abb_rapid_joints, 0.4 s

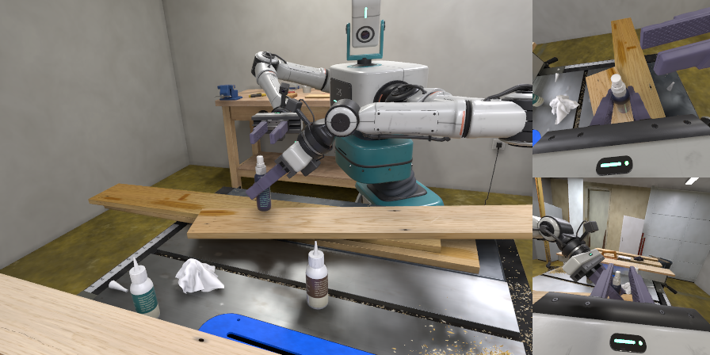R joints 109 2 -111 107 -21 -39 -49, 420 281 213, 38 93 0, 93 -38 0, 36. L joints 67 103 -62 130 -80 41 -3, 449 327 108, 66 -38 -65, -50 -87 0, 33. Torso joints 325. Camera 491 1056 424, -8 -93 -37, -99 12 -8
T_ROB_R: MoveAbsJ [109.2,1.9,-111.3,107.4,-21.0,-38.6,-48.5], vmax, fine, tool0;
T_ROB_R: g_MoveTo 36.1;
T_ROB_L: MoveAbsJ [66.9,103.5,-62.5,129.9,-80.4,40.7,-3.3], vmax, fine, tool0;
T_ROB_L: g_MoveTo 32.6;
Set_torso [325.5];

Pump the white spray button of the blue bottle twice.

T_ROB_R: MoveAbsJ [108.5,-0.2,-111.0,104.5,-20.8,-37.9,-48.5], vmax, fine, tool0;
T_ROB_R: g_MoveTo 0.1;
T_ROB_L: MoveAbsJ [66.9,103.5,-62.5,129.8,-80.4,40.7,-3.3], vmax, fine, tool0;
T_ROB_L: g_MoveTo 22.6;
